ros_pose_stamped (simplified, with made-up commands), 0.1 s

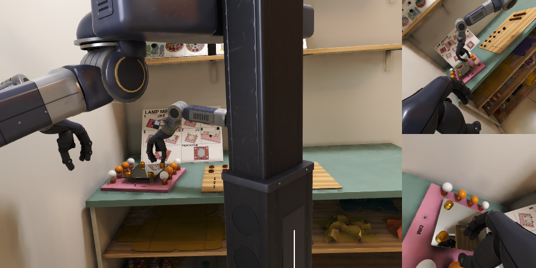R 585 -208 102, 1 0 -100, 97 24 1, 32, tips 15 23 124, 24 70 125, 6 70 125, -10 40 65, -22 40 58. L 340 209 244, 7 -12 -99, -50 86 -14, 41, tips 15 -19 124, 24 -75 125, 6 -74 125, -10 -40 66, -21 -39 60. Base. Camera -475 501 460, 73 -66 -20, -68 -73 -6
right_pose: {position: {x: 0.5852, y: -0.2077, z: 0.1017}, orientation: {x: 0.616, y: 0.788, z: 0.001, w: 0.003}}
right_gripper: {position: 0.0322}
right_thumb: {thumb_x: 0.0145, thumb_y: 0.0227, thumb_z: 0.1244}
right_index: {index_x: 0.0241, index_y: 0.0699, index_z: 0.1251}
right_middle: {middle_x: 0.0059, middle_y: 0.0700, middle_z: 0.1255}
right_ring: {ring_x: -0.0099, ring_y: 0.0404, ring_z: 0.0653}
right_little: {little_x: -0.0216, little_y: 0.0396, little_z: 0.0582}
left_pose: {position: {x: 0.3395, y: 0.2085, z: 0.2437}, orientation: {x: -0.259, y: 0.963, z: -0.067, w: 0.019}}
left_gripper: {position: 0.0409}
left_thumb: {thumb_x: 0.0151, thumb_y: -0.0186, thumb_z: 0.1240}
left_index: {index_x: 0.0237, index_y: -0.0747, index_z: 0.1250}
left_middle: {middle_x: 0.0058, middle_y: -0.0742, middle_z: 0.1252}
left_ring: {ring_x: -0.0098, ring_y: -0.0402, ring_z: 0.0659}
left_little: {little_x: -0.0209, little_y: -0.0395, little_z: 0.0595}
base: {forward: 0.0000, left: 0.0000, turn_left: 0.000}

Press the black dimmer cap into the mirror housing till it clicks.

right_pose: {position: {x: 0.5517, y: -0.2501, z: 0.1002}, orientation: {x: 0.577, y: 0.816, z: 0.001, w: 0.003}}
right_gripper: {position: 0.0321}
right_thumb: {thumb_x: 0.0148, thumb_y: 0.0225, thumb_z: 0.1244}
right_middle: {middle_x: 0.0061, middle_y: 0.0695, middle_z: 0.1253}
right_ring: {ring_x: -0.0099, ring_y: 0.0400, ring_z: 0.0650}
right_little: {little_x: -0.0215, little_y: 0.0396, little_z: 0.0581}
left_pose: {position: {x: 0.3396, y: 0.2084, z: 0.2435}, orientation: {x: -0.259, y: 0.963, z: -0.067, w: 0.019}}
left_gripper: {position: 0.0407}
left_thumb: {thumb_x: 0.0150, thumb_y: -0.0188, thumb_z: 0.1240}
left_index: {index_x: 0.0237, index_y: -0.0746, index_z: 0.1250}
left_middle: {middle_x: 0.0058, middle_y: -0.0746, middle_z: 0.1248}
left_ring: {ring_x: -0.0099, ring_y: -0.0402, ring_z: 0.0657}
left_little: {little_x: -0.0210, little_y: -0.0394, little_z: 0.0593}
base: {forward: -0.0001, left: 0.0001, turn_left: 0.000}
